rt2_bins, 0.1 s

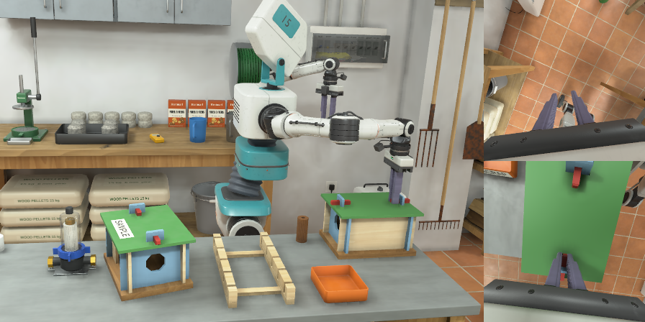R 454 -361 971, 0 0 -100, -2 100 0, 13. L 420 361 1108, 0 -1 -100, 57 -82 1, 36. Base. Camera -338 -1986 1592, 14 95 -28, 99 -14 4

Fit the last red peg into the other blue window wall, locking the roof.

0 128 128 128 127 128 128 183 128 128 128 128 128 128 184 128 128 128
